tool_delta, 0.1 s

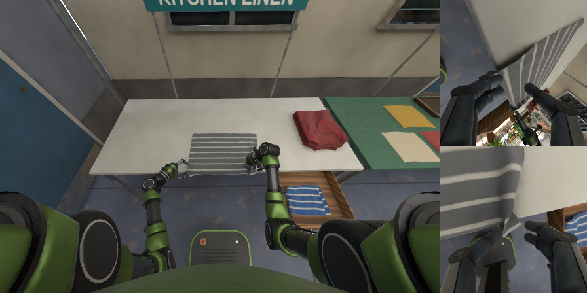R 209 820 409, 19 98 7, 98 -18 -8, 37, tips 0 -28 145, 12 26 147, -12 25 147. L -204 821 408, 57 68 46, 14 -63 76, 35, tips 0 27 145, 12 -26 147, -12 -24 147. Base. Head 0 55. Camera 1654, 0 82 57, 100 0 0

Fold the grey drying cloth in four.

R492499507508500500504t500499500i500502500m500504500 L499489501500500500506t500502500i500497500m500495500 B500500500 E500499
